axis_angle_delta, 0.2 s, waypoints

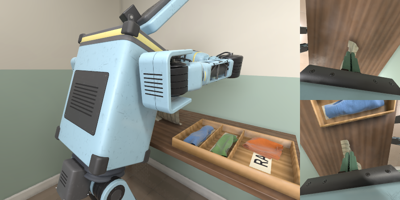R 449 -38 1081, 9 0 -100, -99 -6 -9, 2. L 444 184 1080, 10 1 -100, 99 5 10, 2. Base. Camera -370 -511 1246, 74 64 -22, 66 -75 2

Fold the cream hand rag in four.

right position: -1.7 1.6 5.5; rotation: 0.12 -0.78 -0.62 2.4; gripper: 0.0
left position: -1.5 1.7 5.4; rotation: 0.28 -0.14 -0.95 0.2; gripper: 0.0
base: 0.0 0.0 0.0
